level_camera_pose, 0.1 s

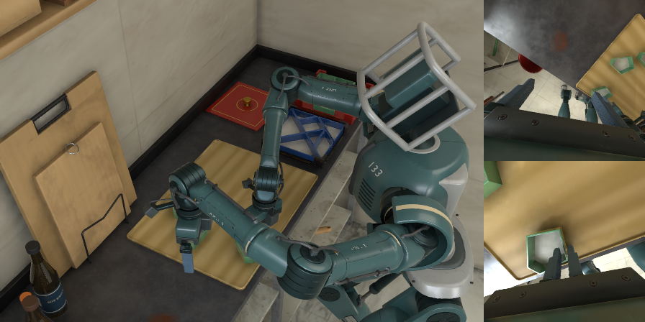R 47 1266 1101, -8 99 -7, 69 10 72, 13. L -112 1030 864, 0 100 0, 12 0 99, 110. Base. Camera 1301, 0 66 75, 100 0 0
R512816525492599493569510572013 L472757466500600500512500599110 B500500500

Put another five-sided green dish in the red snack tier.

R512819525
